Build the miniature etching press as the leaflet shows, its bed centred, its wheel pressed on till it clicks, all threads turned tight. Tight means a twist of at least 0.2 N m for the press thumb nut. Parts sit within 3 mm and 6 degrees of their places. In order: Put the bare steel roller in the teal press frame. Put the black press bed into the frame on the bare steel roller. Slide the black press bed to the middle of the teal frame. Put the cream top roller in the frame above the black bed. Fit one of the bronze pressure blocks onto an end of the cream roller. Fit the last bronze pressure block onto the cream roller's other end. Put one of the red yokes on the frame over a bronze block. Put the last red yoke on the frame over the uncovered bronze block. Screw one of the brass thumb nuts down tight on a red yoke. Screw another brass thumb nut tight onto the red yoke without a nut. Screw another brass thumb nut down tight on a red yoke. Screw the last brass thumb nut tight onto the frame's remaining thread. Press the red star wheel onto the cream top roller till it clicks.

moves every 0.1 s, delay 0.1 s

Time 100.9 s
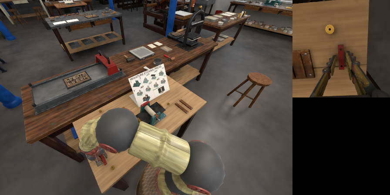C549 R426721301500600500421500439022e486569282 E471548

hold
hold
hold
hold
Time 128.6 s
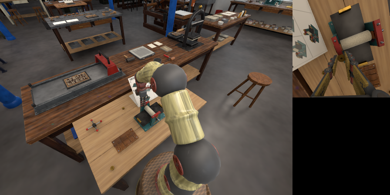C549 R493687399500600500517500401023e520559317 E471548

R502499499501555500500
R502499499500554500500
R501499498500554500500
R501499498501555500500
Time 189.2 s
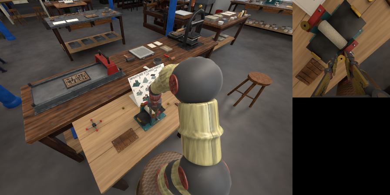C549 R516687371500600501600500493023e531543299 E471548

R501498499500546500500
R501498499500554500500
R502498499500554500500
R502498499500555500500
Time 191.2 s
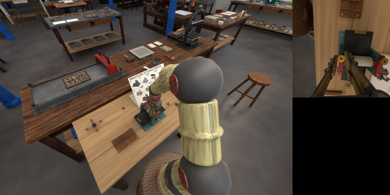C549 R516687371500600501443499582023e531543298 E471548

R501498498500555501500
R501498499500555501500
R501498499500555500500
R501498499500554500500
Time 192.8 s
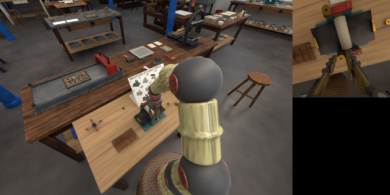C549 R515687371500600501589500546033e531543299 E471548

R501499499500457500500
R501498499500448500500
R500498498500446500500
R500498498500445500500
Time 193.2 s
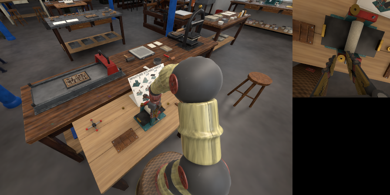C549 R516687371500600501537499593033e531543299 E471548

R501499499500445500500
R501499499500446500500
R501499499500446500500
R501498499500445500500
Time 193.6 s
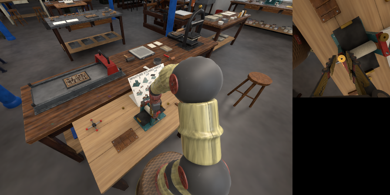C549 R516687371500600501457499590033e531543299 E471548

R501498499500445500500
R501498499500446500500
R501499499500446500500
R501499500500446500500
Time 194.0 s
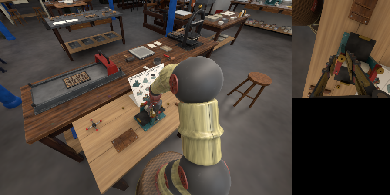C549 R516687371500600501404500529033e531543299 E471548

R501499500500445500500
R501498500500445500500
R500498499500446500500
R500499499500446500500
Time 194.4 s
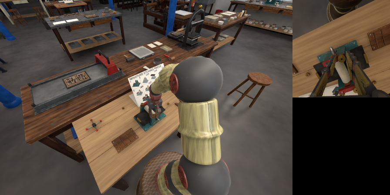C549 R516687371500600500413500450033e531543299 E471548

R500499499501445500500
R501499500501445500500
R501498499500446500500
R500498499500446500500
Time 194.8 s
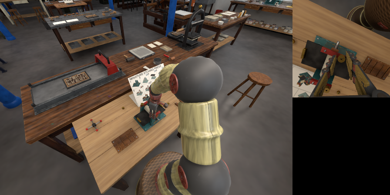C549 R516687371500600500478500402033e531543299 E471548

R500498500500446500500
R500499499500445500500
R500499499501445500500
R500499499501446500500
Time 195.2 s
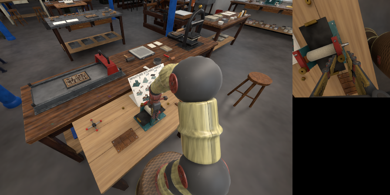C549 R516687371500600501557501418033e531543299 E471548

R500498499500446500500
R501498499500445500500
R501499499500449500500
R500499499500469500500
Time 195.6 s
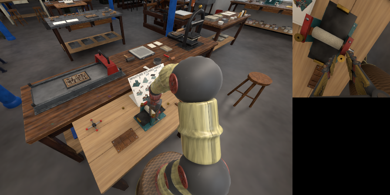C549 R516687371500600500599500483033e531543299 E471548

R500498499500489500500
hold
R501499499500500500467
hold
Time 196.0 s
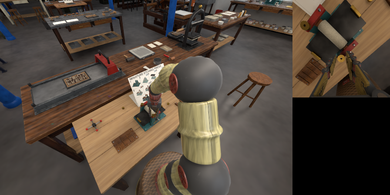C549 R516687371500600500600500493033e531543299 E471548

hold
hold
hold
hold
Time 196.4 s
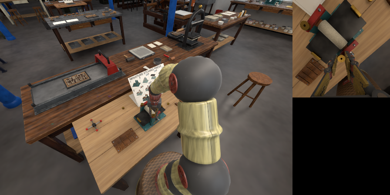C549 R516687371500600500600500493024e531543300 E471548

hold
hold
hold
hold
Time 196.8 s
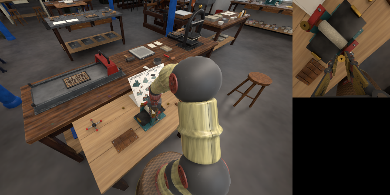C549 R516687371500600500600500493023e531543299 E471548

R502498499500522500500
R502498499500543500500
R502498499500551500500
R502498499500551500500
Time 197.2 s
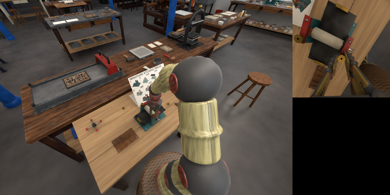C549 R516687371500600500584500446023e531543299 E471548

R502498499500551500500
R502498499500552500500
R502498498500552500500
R502498498500552500500e500503499
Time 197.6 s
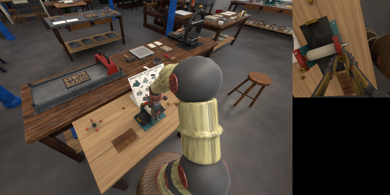C549 R516687371500600501523501403023e531543299 E471548

R502498498500552500500
R502498498500552500500
R502498498500551500500
R502498498500551500500
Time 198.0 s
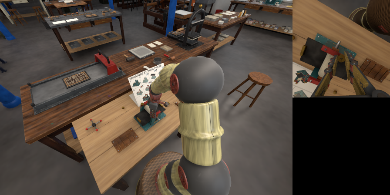C549 R516686371500600501449501414023e531543298 E471548

R501498498500552500500
R501498498500552500500
R501498498500552500500
R501498498500552500500
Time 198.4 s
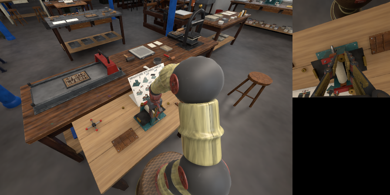C549 R516686371500600501403500474023e531543298 E471548

R501498498500552500500
R501497498500551500500
R501497498500551501500
R501497498500552501500
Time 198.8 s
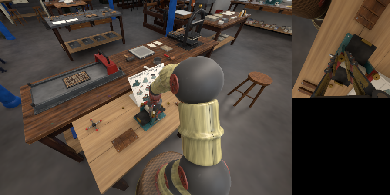C549 R516686371500600501412500548023e531543298 E471548

R501497498500552500500
R501497499500549500500
R502497499500531500500
R502497499500512500500
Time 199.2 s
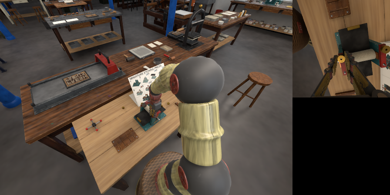C549 R516686371499600501458499591023e531543298 E471548

hold
hold
R502497499500509500500
R502497499500514500500
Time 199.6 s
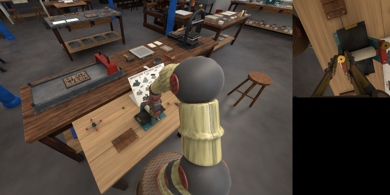C549 R516686371499600501463499593023e531543298 E471548

R502497499500511500500
hold
hold
R501499499500500500500
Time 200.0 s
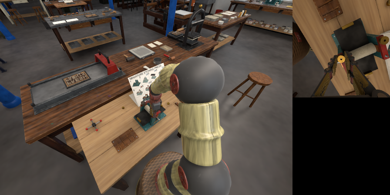C549 R516686371499600501470499595023e531543298 E471548

hold
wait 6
R501499499500500500510
hold
hold
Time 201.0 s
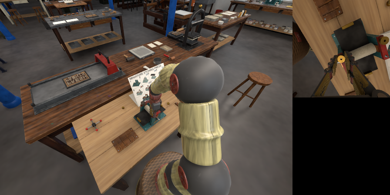C549 R515686371499600501470499595023e531543299 E471548

hold
hold
hold
hold
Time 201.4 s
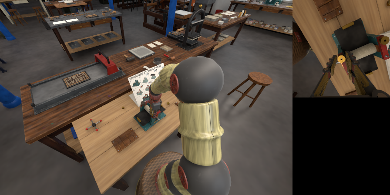C549 R515687371499600501470499595033e531543299 E471548

R500499500
hold
hold
R500497499
